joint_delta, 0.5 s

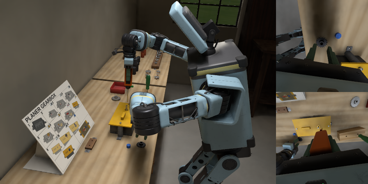R joints 120 22 -83 93 -79 101 -115, 470 -69 280, 1 1 -100, 13 -99 0, 42. L joints 108 43 -108 128 79 -76 165, 350 164 59, 1 0 -100, 98 -21 1, 35. Torso joints 473. Base. Camera 231 1200 815, 13 -89 -44, -99 -16 4

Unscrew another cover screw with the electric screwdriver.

R481574483554488483474490 L497499498498498502500500 T501 B500500500
